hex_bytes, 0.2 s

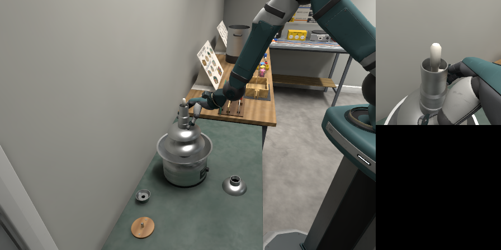R -16 510 803, -55 80 -25, -41 1 91, 63, tips 16 8 124, 24 86 125, 7 85 125. Base. Camera 785, 0 55 84, 100 1 0

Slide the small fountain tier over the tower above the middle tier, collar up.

8067FD7547EB7FE818598800800800800800800800800800800800800
